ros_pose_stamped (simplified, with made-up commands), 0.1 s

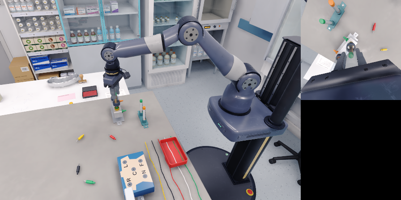R 670 -107 168, 0 0 -100, 46 89 0, 32. Base. Camera 648 677 730, -16 -77 -61, -98 19 1
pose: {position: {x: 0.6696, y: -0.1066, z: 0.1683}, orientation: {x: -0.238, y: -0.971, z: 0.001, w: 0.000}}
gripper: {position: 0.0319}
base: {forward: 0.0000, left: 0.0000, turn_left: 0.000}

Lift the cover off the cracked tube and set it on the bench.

pose: {position: {x: 0.6698, y: -0.1061, z: 0.1994}, orientation: {x: -0.322, y: -0.947, z: 0.001, w: 0.001}}
gripper: {position: 0.0000}
